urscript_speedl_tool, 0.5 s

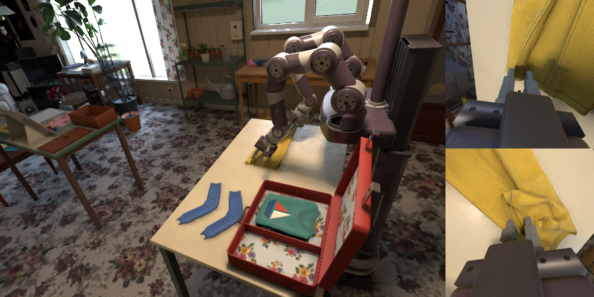R 288 721 1228, -47 88 8, -47 -33 82, 22. L 89 732 1026, -48 83 28, 74 55 -38, 22. Base. Camera 770, -6 54 84, 99 11 0

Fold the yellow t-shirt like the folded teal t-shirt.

speedl(in_tool([0.005, 0.048, -0.068, 0.14, -0.20, -0.25]), a=5) # right
rq_move(196) # right
speedl(in_tool([-0.001, -0.018, -0.082, -0.27, -0.02, 0.01]), a=5) # left
rq_move(196) # left
set_base([0.000, 0.000, 0.000])
